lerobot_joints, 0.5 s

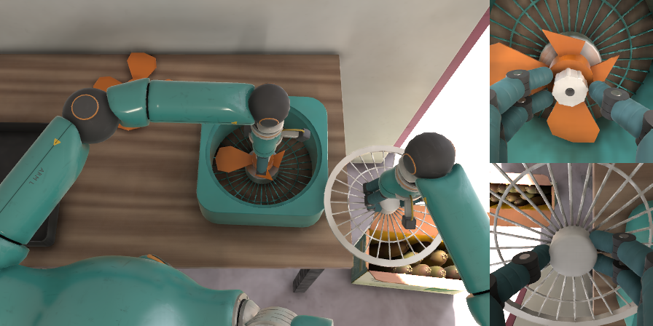R joints -43 97 81 118 -74 96 113, 340 -443 170, 0 -1 -100, -10 99 -1, 32, tips 0 -25 145, 12 23 146, -12 25 146. L joints 125 7 -78 65 -84 88 -96, 439 -195 89, 0 0 -100, -100 1 0, 31, tips 0 24 146, 12 -24 147, -12 -24 147. Torso joints 380. Base. Camera 22 -201 1156, 35 4 -94, 12 -99 0
{"right_j1.pos": -42.7, "right_j2.pos": 97.0, "right_j3.pos": 80.9, "right_j4.pos": 118.1, "right_j5.pos": -73.9, "right_j6.pos": 95.8, "right_j7.pos": 112.5, "right_grip.pos": 25, "right_thumb_x.pos": 0.0, "right_thumb_y.pos": -24.8, "right_thumb_z.pos": 144.9, "right_index_x.pos": 11.5, "right_index_y.pos": 22.8, "right_index_z.pos": 146.0, "right_middle_x.pos": -11.5, "right_middle_y.pos": 24.7, "right_middle_z.pos": 145.8, "left_j1.pos": 125.5, "left_j2.pos": 7.1, "left_j3.pos": -77.8, "left_j4.pos": 64.9, "left_j5.pos": -84.1, "left_j6.pos": 88.4, "left_j7.pos": -96.1, "left_grip.pos": 24, "left_thumb_x.pos": 0.0, "left_thumb_y.pos": 24.1, "left_thumb_z.pos": 145.8, "left_index_x.pos": 11.5, "left_index_y.pos": -24.0, "left_index_z.pos": 146.6, "left_middle_x.pos": -11.5, "left_middle_y.pos": -23.5, "left_middle_z.pos": 146.6, "t1.pos": 380.3, "forward.pos": 0.0, "left.pos": 0.0, "turn_left.pos": 0.0}

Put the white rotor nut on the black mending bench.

{"right_j1.pos": -42.7, "right_j2.pos": 97.1, "right_j3.pos": 80.9, "right_j4.pos": 118.0, "right_j5.pos": -73.9, "right_j6.pos": 95.8, "right_j7.pos": 112.6, "right_grip.pos": 13, "right_thumb_x.pos": 0.0, "right_thumb_y.pos": 5.6, "right_thumb_z.pos": 131.7, "right_index_x.pos": 11.5, "right_index_y.pos": -2.5, "right_index_z.pos": 136.1, "right_middle_x.pos": -11.5, "right_middle_y.pos": -3.9, "right_middle_z.pos": 133.1, "left_j1.pos": 124.8, "left_j2.pos": 7.0, "left_j3.pos": -76.8, "left_j4.pos": 64.7, "left_j5.pos": -84.8, "left_j6.pos": 89.2, "left_j7.pos": -130.8, "left_grip.pos": 6, "left_thumb_x.pos": 0.0, "left_thumb_y.pos": 20.4, "left_thumb_z.pos": 145.1, "left_index_x.pos": 11.5, "left_index_y.pos": -15.0, "left_index_z.pos": 146.6, "left_middle_x.pos": -11.5, "left_middle_y.pos": -14.7, "left_middle_z.pos": 146.6, "t1.pos": 380.3, "forward.pos": 0.0, "left.pos": 0.1, "turn_left.pos": 0.0}
